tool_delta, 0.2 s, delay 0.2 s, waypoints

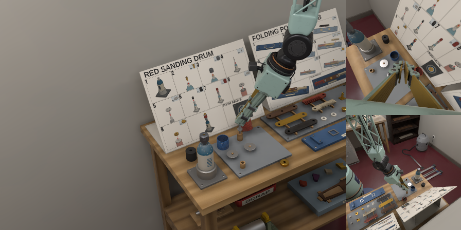R 150 896 1201, -47 87 13, 27 0 96, 6. Camera 994, -6 58 81, 100 10 0

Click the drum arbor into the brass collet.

R507500488500500500494
